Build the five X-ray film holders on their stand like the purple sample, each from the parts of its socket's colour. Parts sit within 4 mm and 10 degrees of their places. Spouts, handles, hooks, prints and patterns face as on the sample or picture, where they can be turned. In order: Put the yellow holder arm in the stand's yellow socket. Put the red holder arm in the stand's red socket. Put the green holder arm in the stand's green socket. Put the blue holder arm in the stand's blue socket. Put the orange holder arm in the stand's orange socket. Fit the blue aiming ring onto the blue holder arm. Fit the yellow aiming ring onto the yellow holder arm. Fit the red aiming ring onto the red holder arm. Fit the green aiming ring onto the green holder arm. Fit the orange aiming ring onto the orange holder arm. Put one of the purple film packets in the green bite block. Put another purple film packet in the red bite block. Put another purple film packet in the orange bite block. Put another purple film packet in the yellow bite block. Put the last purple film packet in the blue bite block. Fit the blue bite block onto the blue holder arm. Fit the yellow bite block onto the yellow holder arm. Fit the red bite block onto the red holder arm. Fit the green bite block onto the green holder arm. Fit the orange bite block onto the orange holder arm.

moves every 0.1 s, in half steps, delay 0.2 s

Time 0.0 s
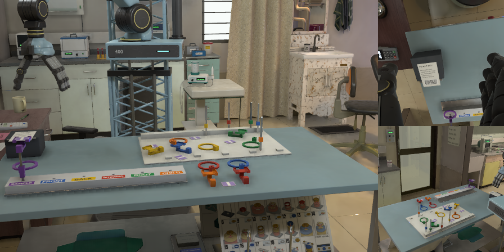C516 R360574653500600500600500497152t500408676i530590678m500590678r470590678e382417724

hold
R506490501
R517478503
R540464508
R567454511500502500500
R592448512
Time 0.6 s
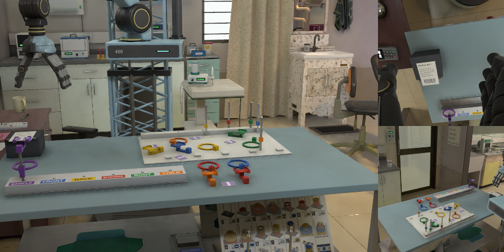C516 R363570654500600500600500497152t500408676i530590678m500590678r470590678e386414727

R607448516500502500500
R612452519
R614454518502504498500
R616456518
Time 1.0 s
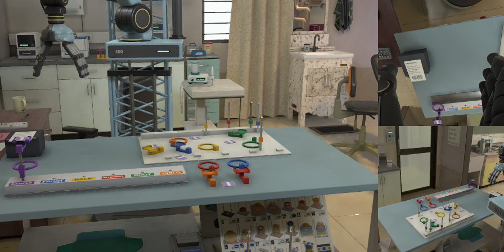C516 R384560657499600500600501495152t500408676i530590678m500590678r470590678e400406734

R615458516
R618460518500502500500
R618460518500504500500
R618462518
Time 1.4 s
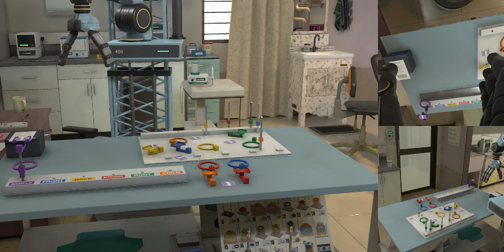C516 R408551660499600500600501493152t500408676i530590678m500590678r470590678e414399741

R616464518502502498500
R615464516502502498500
R618466518502504498500
R620468517
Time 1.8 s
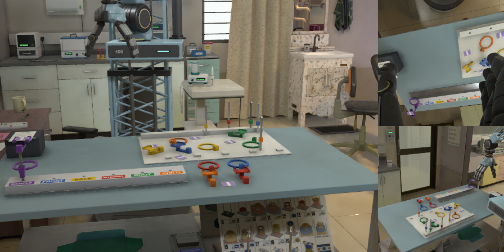C516 R433543664499600500600501491152t500408676i530590678m500590678r470590678e425396749

R620470517502502498500
R620472517500502498500
R620474517500502498500
R616476518500502498500
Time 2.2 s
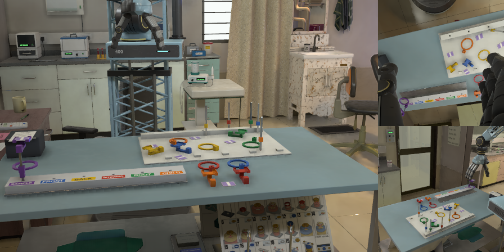C516 R458537668499600500599501489152t500408676i530590678m500590678r470590678e433394754

R609484515502502498500
R586496514502502498500
R561508508
R531510504
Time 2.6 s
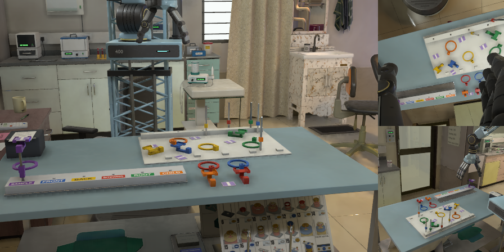C516 R478533671499600500599501488152t500408676i530590678m500590678r470590678e436394754

hold
hold
hold
R500500500
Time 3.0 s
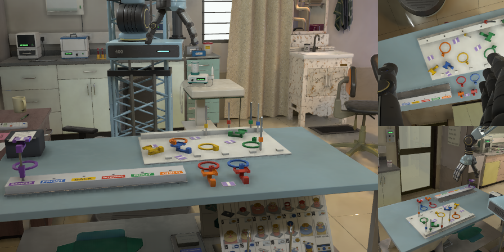C516 R484535672500600500599500487152t500408676i530590678m500590678r470590678e437395750

B502500505
B507500518
R502500500 B514500535
B520501550
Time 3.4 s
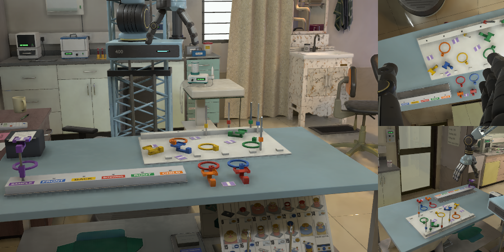C516 R485535672500600500599500488152t500408676i530590678m500590678r470590678e437395750

B524501560
R502500502 B526501564
B525501561
B521501554
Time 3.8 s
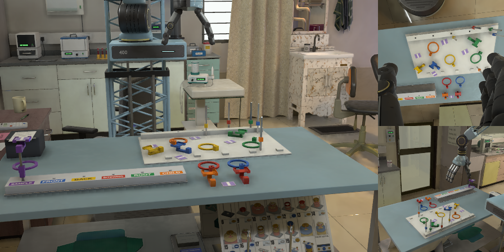C516 R503535672500600500600500503152t500408676i530590678m500590678r470590678e443395743

B516501540
B509500523
R496500500
R494500497
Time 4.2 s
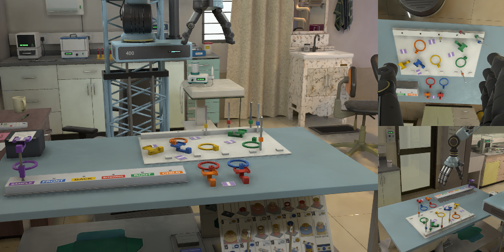C516 R521535675500600500598500517152t500408676i530590678m500590678r470590678e451395735

R496498500
hold
hold
hold
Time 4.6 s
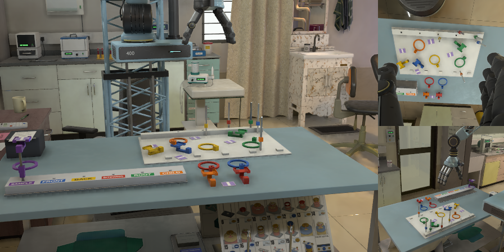C516 R520535674500600500598500517152t500408676i530590678m500590678r470590678e451395735

hold
R500510500e500510500
R500524500e500526500
R500542500e500540498
R500552500e501546494
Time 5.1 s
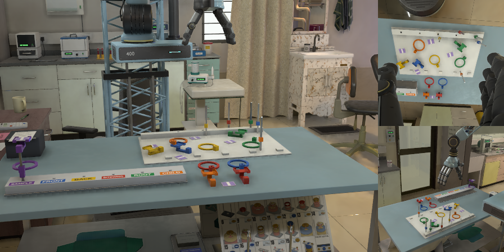C516 R520537674500600500598500517152t500408676i530590678m500590678r470590678e451397735

R500552500e501546494
R498548500e500544498
R498544500e500542500
R500542500e500542502
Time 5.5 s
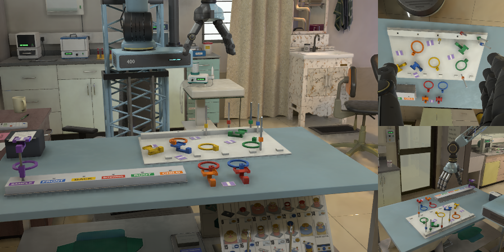C516 R520547674500600500598500517152t500408676i530590678m500590678r470590678e451405734

R500532500e499542508
R500516500e499530512
hold
hold
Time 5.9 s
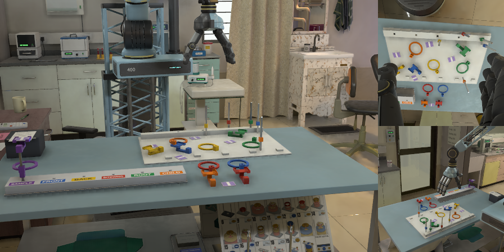C516 R520554674500600500598500517152t500408676i530590678m500590678r470590678e451414734

hold
hold
hold
Ri500504498r500504498
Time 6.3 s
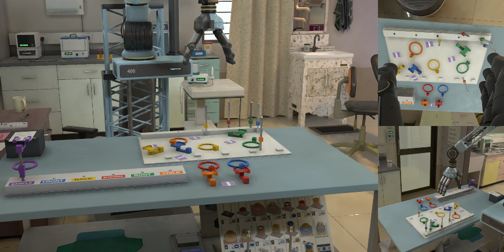C516 R520554674500600500598500517152t500408676i530590678m500590678r470590678e451415736

Ri500515493r500515493
Ri500524487r500524487
Ri500528483r500528483
Ri500522485r500522485
hold
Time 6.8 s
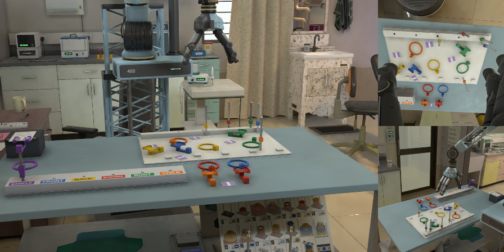C516 R520554674500600500598500517152t500407676i530612667m500590678r470612667e451415735

hold
hold
R500502500t500501500m500499500
R500504500500502500500t500504500m500496500
